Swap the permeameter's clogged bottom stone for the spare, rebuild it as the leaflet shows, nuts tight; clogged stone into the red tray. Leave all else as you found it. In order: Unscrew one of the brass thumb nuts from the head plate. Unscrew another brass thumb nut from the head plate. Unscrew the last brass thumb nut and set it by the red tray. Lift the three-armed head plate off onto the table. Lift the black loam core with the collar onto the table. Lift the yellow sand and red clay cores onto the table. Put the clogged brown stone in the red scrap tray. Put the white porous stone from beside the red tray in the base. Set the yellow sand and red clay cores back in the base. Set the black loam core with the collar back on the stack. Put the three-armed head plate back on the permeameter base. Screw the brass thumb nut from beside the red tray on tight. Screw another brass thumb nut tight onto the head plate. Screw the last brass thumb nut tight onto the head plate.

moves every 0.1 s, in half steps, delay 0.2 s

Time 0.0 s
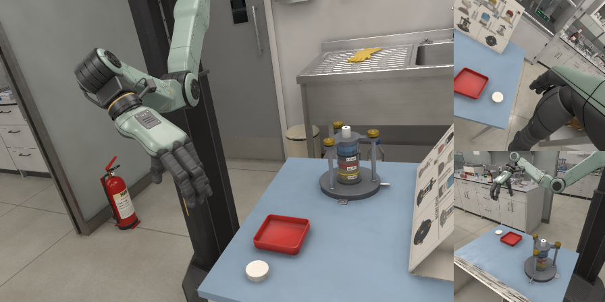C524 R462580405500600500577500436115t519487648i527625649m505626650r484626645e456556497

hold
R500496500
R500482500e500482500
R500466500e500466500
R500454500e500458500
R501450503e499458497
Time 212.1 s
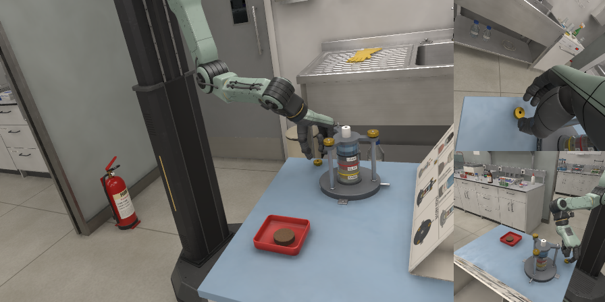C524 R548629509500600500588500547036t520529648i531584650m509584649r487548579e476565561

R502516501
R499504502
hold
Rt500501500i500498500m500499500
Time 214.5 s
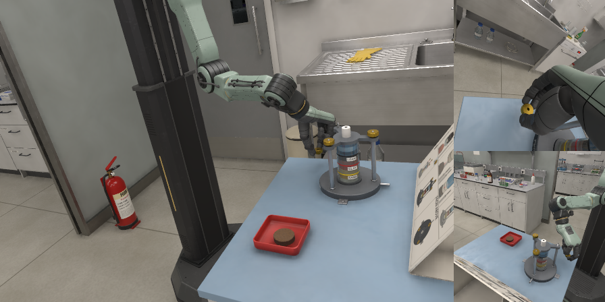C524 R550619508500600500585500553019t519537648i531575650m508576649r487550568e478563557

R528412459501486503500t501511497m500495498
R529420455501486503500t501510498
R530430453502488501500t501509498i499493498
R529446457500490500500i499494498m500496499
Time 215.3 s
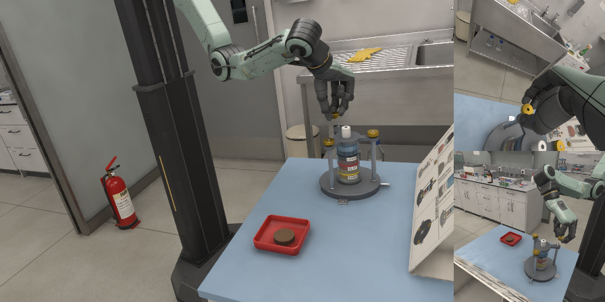C524 R561589491500600500574500567019t519537648i531574650m508576649r487552568e494549535

Rt501505499i499497499m500499500r500499501
Rt501503499r500499502
Rt500502499i499498499m500500501r500498503
Rr500498504
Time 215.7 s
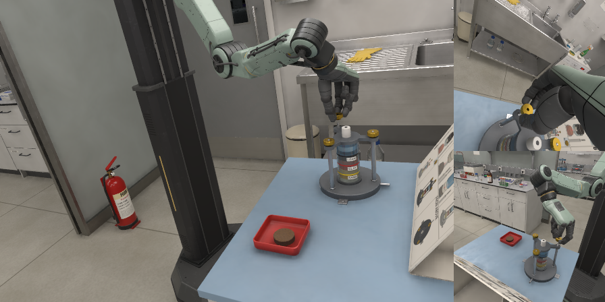C524 R561590490500600500574500568020t520536649i531575650m508576649r487552568e494549535

R499506502500498500500r500499504
R499514502t501507498i500496499m500497498r500500502
R500514500t502510498i500495499m500496498r500501498
R500512500t502512498i499494499m500495498
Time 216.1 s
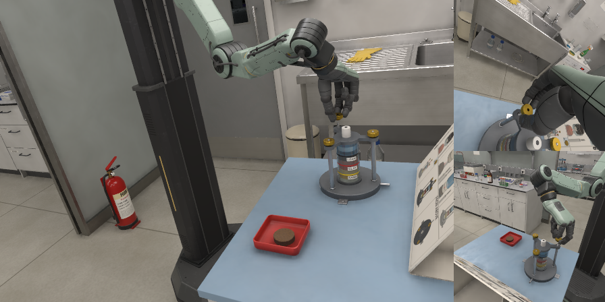C524 R561591490500600500573500568021t519535648i530575650m508576650r487550573e494549535

R500510500t502513497i499493498m499495498r500501497
R499510502t501512497r500501497
Rt501508498i499494499m500496499
R500502500t500505499i499496499m500498499
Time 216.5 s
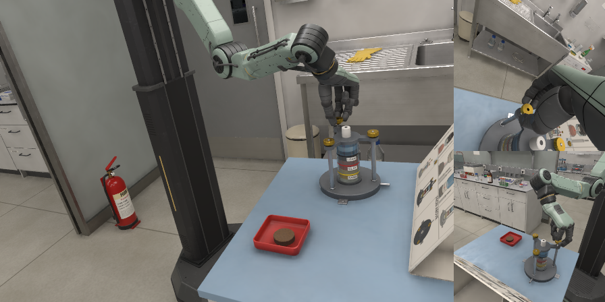C524 R561594490500600500573500568019t520537648i531574650m508576649r487551569e494549535

Rt500504499i499497499m500499499
Rt500503499m500499499r500499501
R500500500t501502499i500498499r500499503
R500506500r500499504
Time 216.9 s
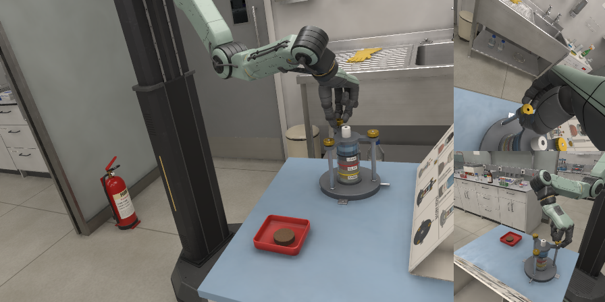C524 R561594490500600500573500568020t519536649i531575650m508576649r487551568e494549535

R500514500500506500500t501505499i500497499
R500512500500538500500t501509498i499495499m500497499r500500501
R498504499500570500500t501514496i499493498m500494498r500500499
R497500501498582499500t501515496i498492498r500501497
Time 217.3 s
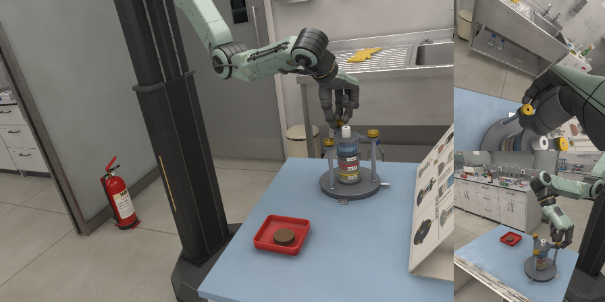C524 R561596490499600500581500559020t520536648i531575650m508576649r487550572e492551538

R499500502498584499500t501513496
R500500500499582497500t502511497r500501497
R500500500499576497500t502510498i499493498
R500500500498572499500t502509498m500496499
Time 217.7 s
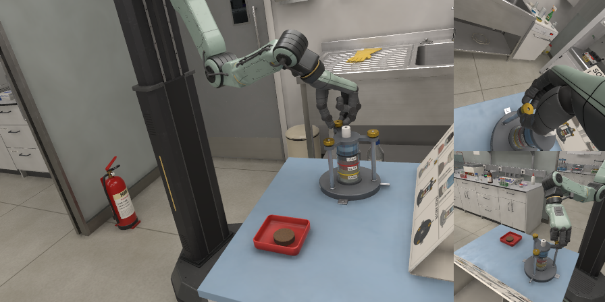C524 R561596490499600500600501508019t519537648i531575650m508576649r487551569e483561552

R500500500500566500500t501507499i499495499m500497499
R500500500498540499500t500503500i499498500m500499500
R500500500498514499500t500500499i500501500m500500499r500500501
Rm500501500
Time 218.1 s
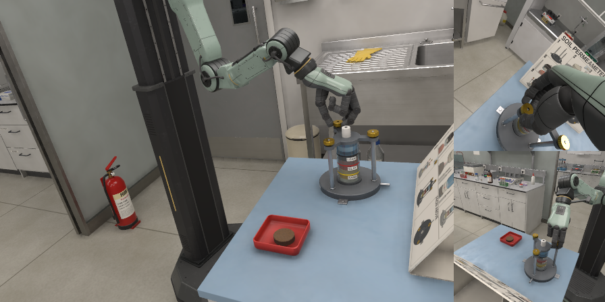C524 R561596490500600500590500457020t519536649i531575650m508576649r487552568e479564562

Rt500500499i500501499
Rt500499500i500501500m500501500
Rt500497500i499503500m500503500
Rt500492500i499509500m500507500r500499503
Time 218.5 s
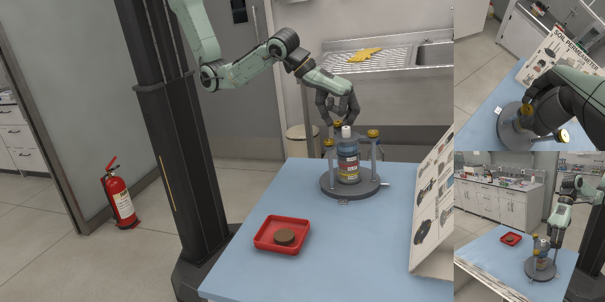C524 R561596490500600500590500456023t519535648i531577650m508577649r487552569e479564562

Rt501492501i500509500m500508501r500498506
Ri500506500r500499506
Rm500503500r500499506
Rr500499505
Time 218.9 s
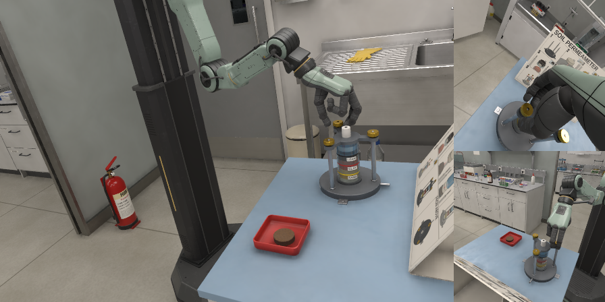C524 R561596490500600500590500456039t519527649i531586650m508585650r487550574e479564562

R500500500500494500500r500499504
R500502500500470500500
R500502500499444502500
R500500500500432500500
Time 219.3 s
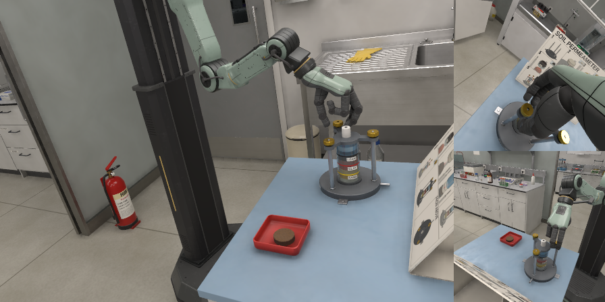C524 R561596490500600500596500471040t520526649i531586650m508586650r487549579e479564560

R499500497502426501500
R498500499502420501500
R508496496502434501500
R522492487502468501500r500499501
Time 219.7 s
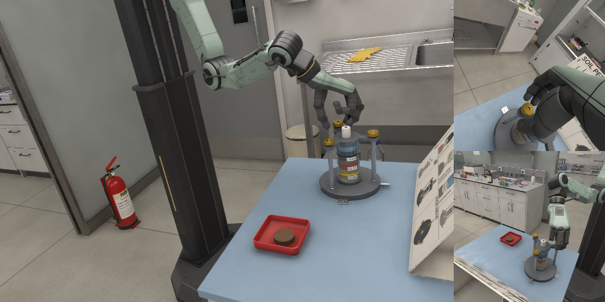C524 R561597490500600500597500526040t520526649i531586650m508586650r487549579e485559548

R523492489500490500500
R511496510
R502498530
R502498541
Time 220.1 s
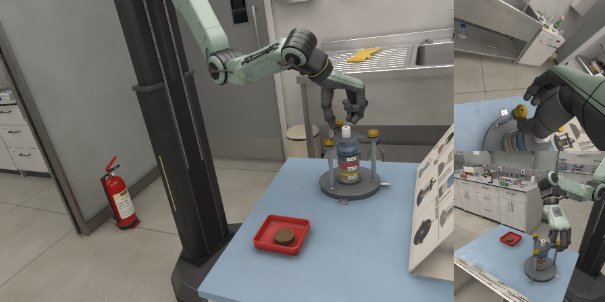C524 R565595490500600500594500535042t518524649i531586650m508586650r487548580e489555543

R513500539t502504499
R529502530t502507499
R541500511t501510499
R542500490t498511499
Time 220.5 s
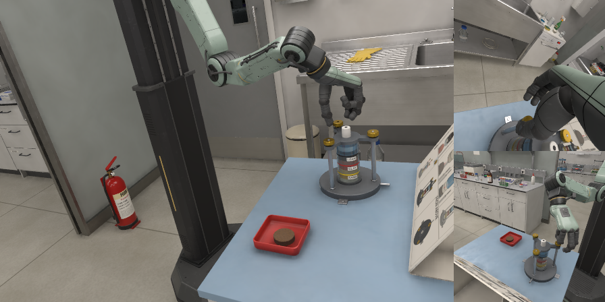C524 R567595497500600500594500534047t522520649i531586650m508586650r487548580e489557547

R533500469t495509499
R512500455t491506499
R490500458t493501499
R470500472t496497500
